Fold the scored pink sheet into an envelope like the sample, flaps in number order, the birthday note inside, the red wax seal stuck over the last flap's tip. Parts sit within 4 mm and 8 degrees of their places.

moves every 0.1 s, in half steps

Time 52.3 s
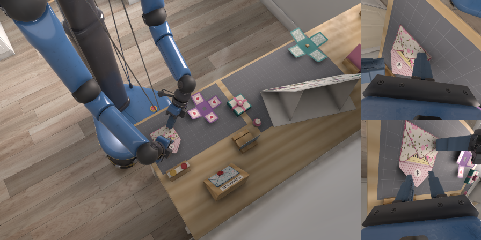C567 R496784342526587542537450579036e423721371 L495794367470583453545556570000e478725464

R526496480486446508500
R527502481488446509500
R526508483488450509500
R520518493490464506500
R511528504493480503500
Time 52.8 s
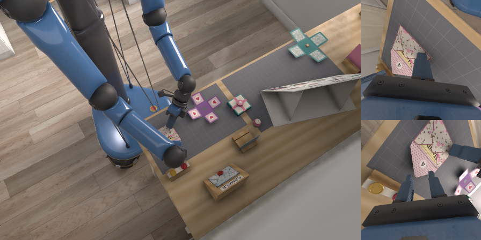C567 R503786338501592538500462592036e440713362 L495795367469583453545556570000e478725464

R503528511497492501500
R500524512
R498522511500500500500
R499516509
R500500507
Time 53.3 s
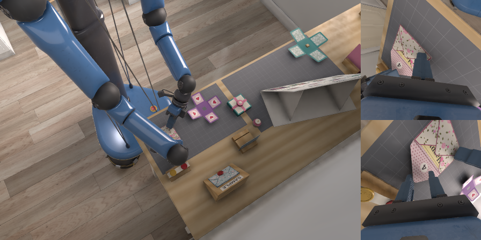C567 R503792341498593537496463593036e442712362 L495794367470583453545556570000e478725464

R497486505
R496476507
R494472510
R490472517
R485472521502502501500
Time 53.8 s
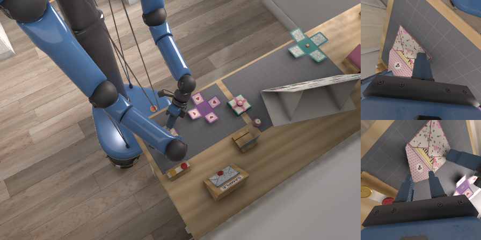C567 R502786343499593537496463593037e438715366 L495794367470583453545556570000e478725464

R481476528502508501500
R477480535503510499500
R472488539503512499500
R470496538503516499500
R469506537504518500500
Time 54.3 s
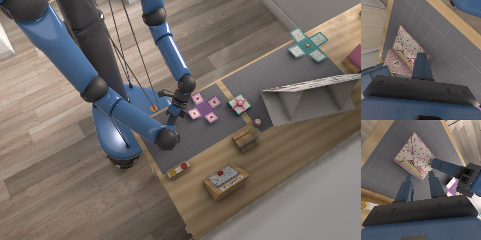C567 R495782353503592538506461592036e427721374 L495794367470583453545556570000e478725464

R469516533504518500500
R471524522504520500500
R477530512505524499500
R488530497505524499500
R495528485503522499500
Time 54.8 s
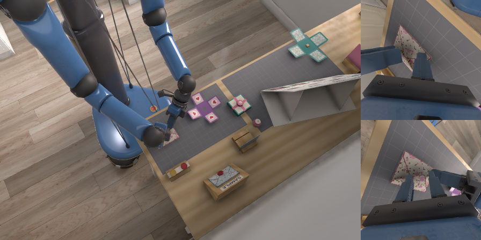C567 R488789357512590541524457587036e417724380 L495794367470583453545556570000e478725464

R500524484503514499500
R502520489502508501500 L500500500
R503510495 L501490503
R500502500498500499500 L501482503
R500502500 L502486501
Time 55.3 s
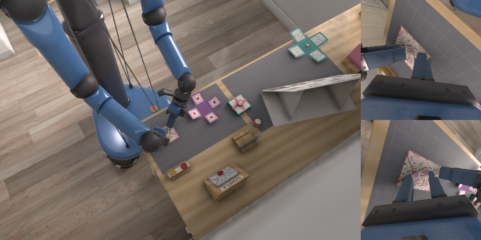C567 R488792355515590541531456585036e418723379 L495793368470583453545556570000e478725465

hold
hold
hold
R498480492497502501500 L506484501500500500537
R499460478493508503500 L515466509
R521462457480524507500 L530460527500506500500
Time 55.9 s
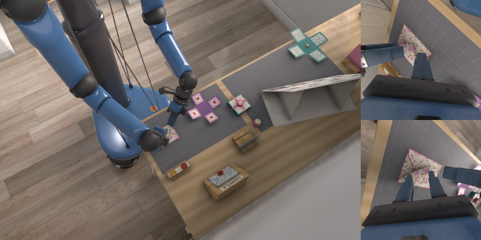C567 R488788353515591538534459585036e417724379 L497789369470583453545556570000e477725466

R547474437465542507500 L544460547501510498500
R559478428458548508500 L557460560503512499500
R561480425459550506500 L565462567504516498500
R563480421458552500500 L563464566504516498500
R561484422460550497500 L556468559503512499500
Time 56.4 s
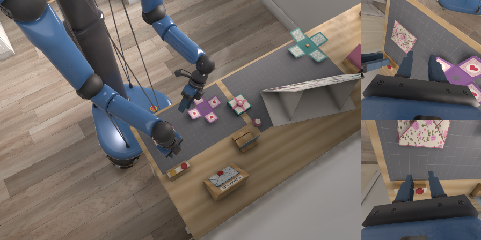C567 R503782333517598496571490570036e424722377 L512778384466584458554554565037e478725467

R550490432467540497500 L543476545503510499500
R537494445475528495500 L528484531
R518498469486514496500 L514492515501504498500
R505498491 L504496505
hold
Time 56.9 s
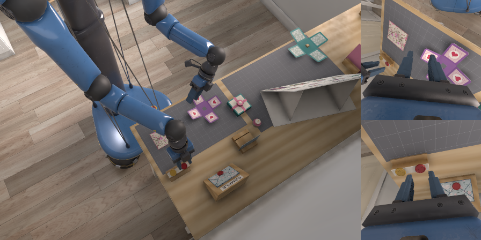C567 R512781321517595474584500554036e431720375 L519774392464585461558553562037e479725467

R499500502500500500500
R500504500
R503518495
R505532491
R505534491
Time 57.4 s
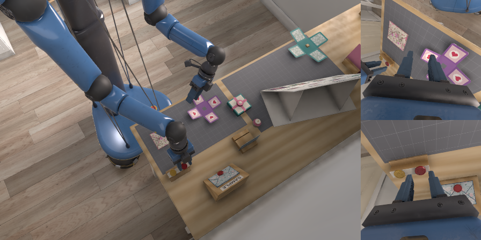C567 R512784320516595474584500554036e433719374 L519774392464585461558553562037e479725467

R505526491 L500500500
R503514495
R500504500
hold
hold
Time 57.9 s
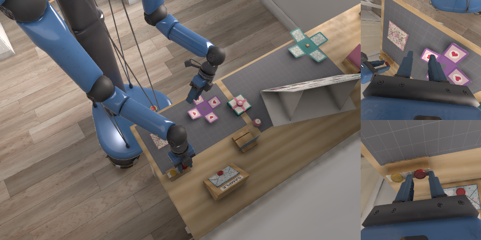C567 R513788319517595474584500554036e434718373 L519774392464585461558553562037e479725467

hold
hold
R500500500500502500480
hold
hold
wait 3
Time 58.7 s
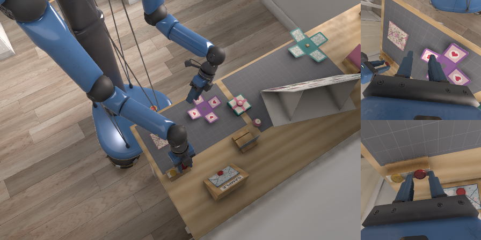C567 R513788319516595474585500553036e434718373 L519774392464585461558553562037e479725467

hold
hold
R497492505
R491480515
R475478538
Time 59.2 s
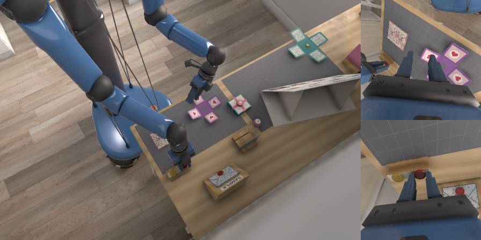C567 R512786321516595474585500553026e432719374 L519774391464585461558553562037e479725467

R453488570
R439500594
R433506604
R434514607502502501500
R437520602
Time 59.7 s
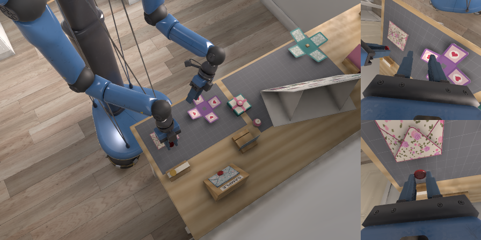C567 R497786345516595473585500552026e412725387 L519774392464585461558553562037e479725467

R446522587
R460518567
R475510541
R490502517
R498500503
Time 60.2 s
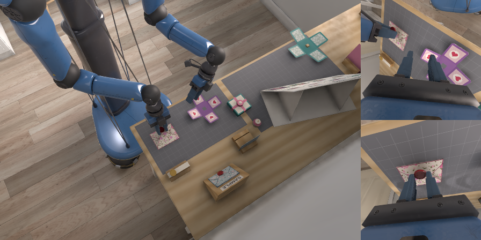C567 R487789361516595474585500552026e400725390 L519774392464585461558553562037e479725467

hold
hold
R501510498495502497508
R501518498490502494500
R503520499491500495500
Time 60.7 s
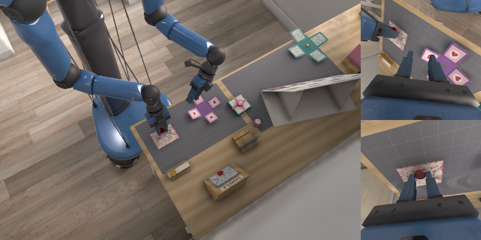C567 R488792360517594470586500551026e399725390 L519774392464585461558553562037e479725467

R502516501
R500510500
hold
hold
hold
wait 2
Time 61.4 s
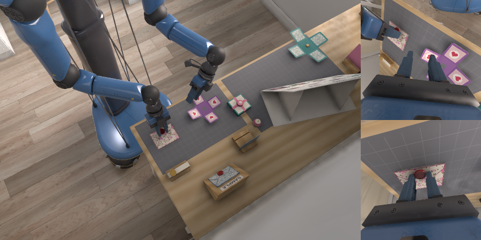C567 R488794360519593469586500551026e399725390 L519774392464585461558553562037e479725467

R500500500498500499524
hold
R500500500500500500500
hold
hold
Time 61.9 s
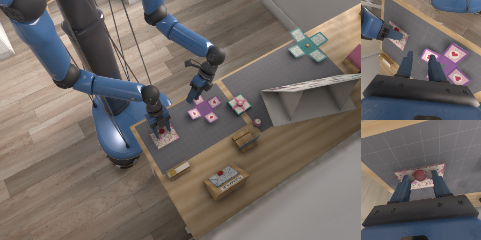C567 R488794360519593468586500551050e399725390 L519774392464585461558553562037e479725467

hold
R498492499501500503500
R500478500500500507500
R489472491498500511500
R468476476499500513500
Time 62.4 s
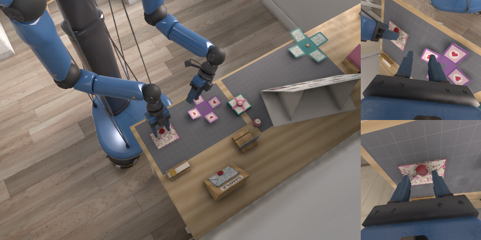C567 R486790359513594468586506552050e400725390 L519774392464585461558553562037e479725467

R462488470501500514500
R475502480501500510500
R490512489
R500516493
R504514493
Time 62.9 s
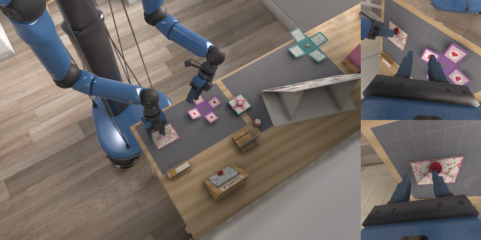C567 R482791354508595469585510552050e400725390 L519774392464585461558553562037e479725467

R505512496
R504508498
R501504498
hold
hold
R501494498 L501500498500500500513
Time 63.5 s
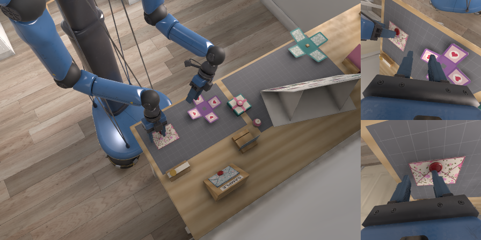C567 R482792354508595469585510552050e400725390 L518774392464585461558553562037e479725467

R498484499
R498470499
R493462500501500498500
R473456498503496490500
R454452496509494482500
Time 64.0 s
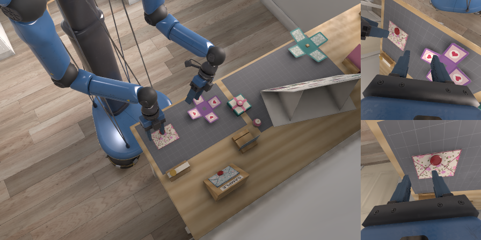C567 R480784354511595470585507553050e396725392 L519774391464585461558553562050e479725467

R442452496512492477500
R440454495510492476500
R451462496508492479500
R466472498506494485500
R484486500
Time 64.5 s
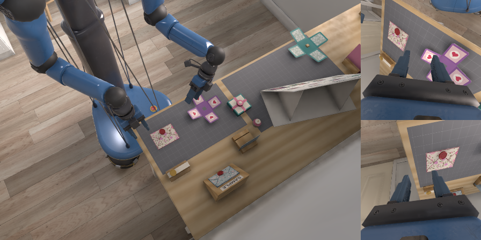C567 R466773353531593480580485558050e378720404 L518774391464585461558553562050e479725467

hold
R501500498500500500500
L500500500
hold
R499500502
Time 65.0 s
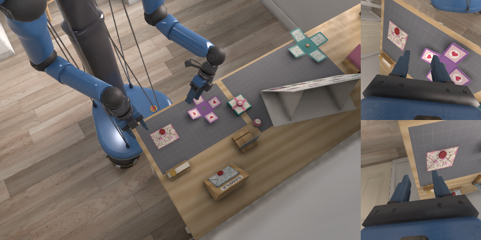C567 R466773352532593481580485558050e378720405 L519774391464585461558553562050e479725467

hold
hold
L499500502
hold
hold
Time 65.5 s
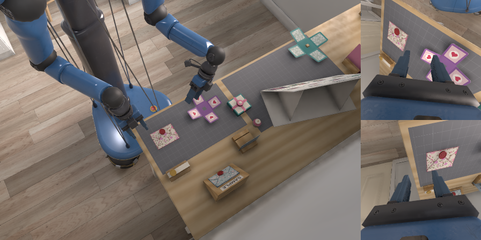C567 R466773353532593481580485558050e378720405 L519774392464585461558553562050e479725467

hold
hold
hold
hold
hold
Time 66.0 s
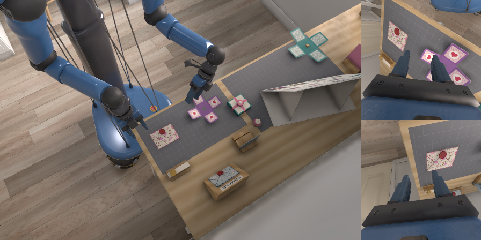C567 R465773353532593481580485558050e378720405 L518774392464585461558553562050e479725467

done
